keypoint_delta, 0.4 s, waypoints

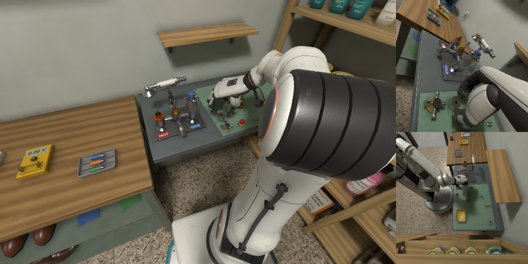R 115 501 571, 2 98 20, -95 -5 32, 43, tips 21 35 177, 33 99 178, 9 98 178, -14 57 93, -30 55 85. Base. Head -17 49. Camera 1416, 0 75 66, 100 0 0

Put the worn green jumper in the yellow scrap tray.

R500488500496500501504500498t500500500i500500500m500500500r500500499l500500500 B500500500
